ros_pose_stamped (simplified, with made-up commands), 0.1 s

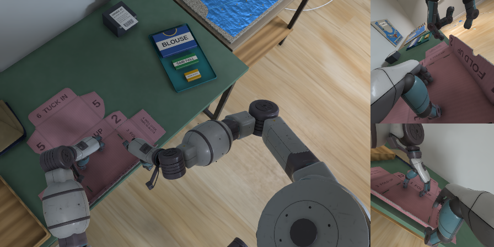R 648 12 107, 14 0 -99, 99 3 14, 43, tips 22 14 146, 22 100 147, 8 54 93. L 795 127 23, 1 0 -100, -17 99 0, 76, tips 22 -11 153, 29 -108 154, 6 -106 154. Base. Camera 312 320 1509, 20 -35 -91, -71 -70 11
right_pose: {position: {x: 0.6482, y: 0.0117, z: 0.1069}, orientation: {x: 0.696, y: 0.715, z: 0.046, w: 0.051}}
right_gripper: {position: 0.0426}
right_thumb: {thumb_x: 0.0221, thumb_y: 0.0140, thumb_z: 0.1462}
right_index: {index_x: 0.0222, index_y: 0.0997, index_z: 0.1467}
right_middle: {middle_x: 0.0083, middle_y: 0.0543, middle_z: 0.0928}
left_pose: {position: {x: 0.7948, y: 0.1268, z: 0.0226}, orientation: {x: -0.085, y: 0.996, z: -0.001, w: 0.003}}
left_gripper: {position: 0.0758}
left_thumb: {thumb_x: 0.0217, thumb_y: -0.0106, thumb_z: 0.1531}
left_index: {index_x: 0.0292, index_y: -0.1081, index_z: 0.1543}
left_middle: {middle_x: 0.0059, middle_y: -0.1055, middle_z: 0.1542}
base: {forward: 0.0000, left: 0.0000, turn_left: 0.000}

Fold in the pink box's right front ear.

right_pose: {position: {x: 0.6157, y: -0.0203, z: 0.1058}, orientation: {x: 0.668, y: 0.741, z: 0.043, w: 0.039}}
right_gripper: {position: 0.0406}
right_thumb: {thumb_x: 0.0212, thumb_y: 0.0157, thumb_z: 0.1453}
right_index: {index_x: 0.0223, index_y: 0.0996, index_z: 0.1468}
right_middle: {middle_x: 0.0083, middle_y: 0.0547, middle_z: 0.0928}
left_pose: {position: {x: 0.7940, y: 0.1283, z: 0.0056}, orientation: {x: -0.084, y: 0.996, z: 0.004, w: -0.001}}
left_gripper: {position: 0.0811}
left_thumb: {thumb_x: 0.0205, thumb_y: -0.0078, thumb_z: 0.1538}
left_index: {index_x: 0.0294, index_y: -0.1085, index_z: 0.1544}
left_middle: {middle_x: 0.0060, middle_y: -0.1085, middle_z: 0.1553}
base: {forward: -0.0001, left: 0.0001, turn_left: 0.000}
